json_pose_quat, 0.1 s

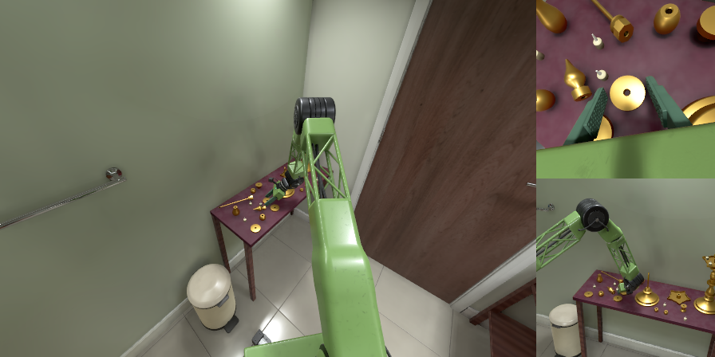R 896 61 711, 13 65 -75, 98 -20 0, 64. Base. Head -9 35. Camera 27 182 1504, 81 -12 -58, -15 -99 0
{"arm": {"position": [0.896, 0.061, 0.711], "rotation": [0.223, -0.724, -0.594, -0.272], "gripper": 0.064}, "base": [0.000, 0.000, 0.000], "head": [-0.150, 0.619]}

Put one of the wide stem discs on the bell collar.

{"arm": {"gripper": 0.024}, "head": [-0.148, 0.620]}
